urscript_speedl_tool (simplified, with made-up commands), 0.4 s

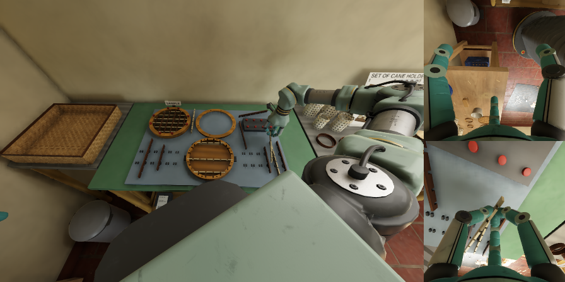R 317 574 489, 1 100 1, 98 0 -18, 1, tips 0 -10 147, 5 5 146, -7 5 145. L -515 328 11, 0 100 0, 86 0 51, 142, tips 0 82 147, 71 -41 147, -71 -41 147. Base. Head -30 53. Camera 645, 0 80 60, 100 0 0

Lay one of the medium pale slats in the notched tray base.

right: speedl(in_tool([-0.209, -0.173, -0.005, 0.03, 0.02, 1.21]), a=5)
right: rq_move(251)
right: set_thumb([0.000, 0.000, 0.000])
right: set_index([0.000, 0.000, 0.000])
right: set_middle([0.000, 0.000, 0.000])
left: speedl(in_tool([0.000, 0.000, 0.000, 0.00, 0.00, 0.00]), a=5)
left: rq_move(0)
left: set_thumb([0.000, 0.000, 0.000])
left: set_index([0.000, 0.000, 0.000])
left: set_middle([0.000, 0.000, 0.000])
set_base([0.000, 0.000, 0.000])
set_head([0.00, 0.00])
